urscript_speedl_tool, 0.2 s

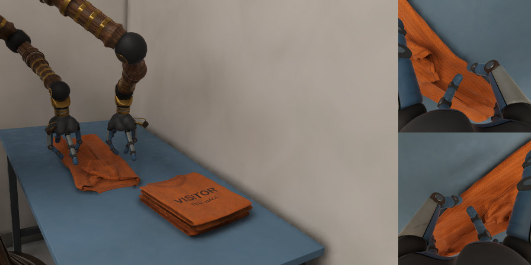R -311 633 1680, -3 100 -1, -84 -3 -54, 21, tips 0 -21 178, 146 0 158, 0 20 178, -146 0 158. L -530 632 1585, 6 100 4, -84 7 -54, 22, tips 0 21 179, 146 0 157, 0 -20 178, -146 0 158. Base. Camera 1489, 2 30 96, 100 -7 0

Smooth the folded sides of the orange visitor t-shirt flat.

speedl(in_tool([0.054, 0.006, -0.061, -0.25, 0.04, 0.00]), a=5) # right
rq_move(227) # right
set_thumb([0.000, 0.000, 0.000]) # right
set_index([0.000, 0.000, 0.000]) # right
set_middle([0.000, 0.000, 0.000]) # right
set_ring([0.000, 0.000, 0.000]) # right
speedl(in_tool([0.040, -0.014, -0.065, 0.19, 0.01, 0.00]), a=5) # left
rq_move(226) # left
set_thumb([0.000, 0.000, 0.000]) # left
set_index([0.000, 0.000, 0.000]) # left
set_middle([0.000, 0.000, 0.000]) # left
set_ring([0.000, 0.000, 0.000]) # left
set_base([0.000, 0.000, 0.00])
